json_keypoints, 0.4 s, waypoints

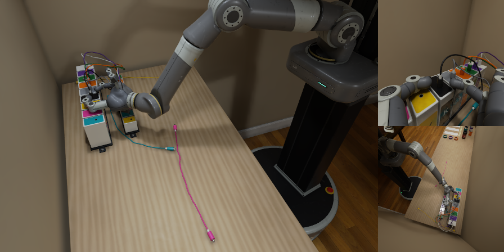R 827 -409 141, 64 -76 -8, -77 -64 1, 37, tips 0 -32 158, 30 122 159, 0 29 160, -30 129 152. Base. Camera 929 532 813, -35 -62 -70, -87 50 0
{"arm": {"points": [750.6, -317.5, 150.9, 849.2, -390.9, 140.9, 805.5, -427.5, 141.5], "thumb": [0.0, -31.6, 157.6], "index": [30.3, 122.1, 159.4], "middle": [0.0, 28.8, 159.8], "ring": [-30.3, 129.0, 152.5]}, "base": [0.0, 0.0, 0.000]}

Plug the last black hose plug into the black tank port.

{"arm": {"points": [751.3, -238.5, 212.4, 846.8, -307.4, 176.2, 803.1, -341.3, 168.5], "thumb": [0.0, -30.5, 157.6], "index": [30.3, 124.7, 156.9], "middle": [0.0, 28.2, 159.8], "ring": [-30.3, 127.2, 154.5]}, "base": [0.1, 0.0, 0.000]}
